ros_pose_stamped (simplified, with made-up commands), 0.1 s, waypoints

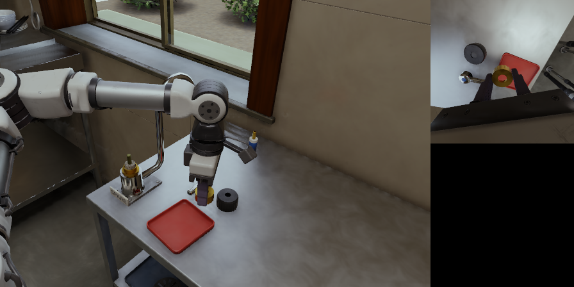R 674 66 88, -1 1 -100, -82 -58 0, 40. Base. Camera 306 -305 584, 60 56 -57, 71 -70 5
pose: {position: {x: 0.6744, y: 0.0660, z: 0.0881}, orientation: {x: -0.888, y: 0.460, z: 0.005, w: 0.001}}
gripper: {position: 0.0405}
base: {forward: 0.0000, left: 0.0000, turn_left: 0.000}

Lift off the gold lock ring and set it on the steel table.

pose: {position: {x: 0.7024, y: -0.0147, z: 0.0312}, orientation: {x: -0.798, y: 0.602, z: 0.005, w: 0.001}}
gripper: {position: 0.0308}
base: {forward: -0.0002, left: 0.0003, turn_left: -0.001}
